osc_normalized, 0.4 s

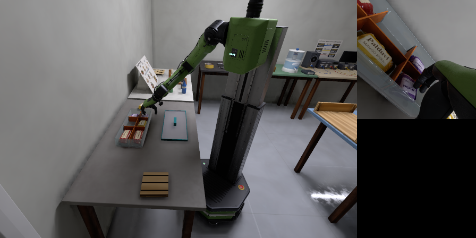R 281 -492 803, -26 -16 -95, 63 -78 -5, 65, tips 16 6 124, 24 87 125, 6 87 126, -10 40 66. Base. Camera 968 371 1433, -65 -55 -53, -67 74 5

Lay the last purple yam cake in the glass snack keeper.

[0.053, -0.067, 0.027, -0.043, 0.020, -0.002, -0.36, 0.000, 0.000, 0.000, -0.001, 0.000, 0.002, 0.000, 0.000, 0.000, 0.000, 0.000, 0.000, 0.000, 0.000, 0.000]
